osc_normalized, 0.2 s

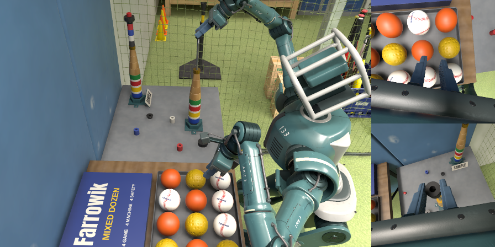R 483 -277 499, 70 9 -71, 14 -99 0, 26. L 345 249 294, 42 -6 -91, -13 -99 0, 24. Base. Camera 305 870 1030, 14 -74 -66, -98 -21 2

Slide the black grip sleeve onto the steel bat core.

[0.000, 0.000, -0.107, 0.000, 0.000, 0.000, 1.00, 0.000, 0.000, 0.000, 0.000, 0.000, 0.000, 0.55, 0.000, 0.000, 0.000]
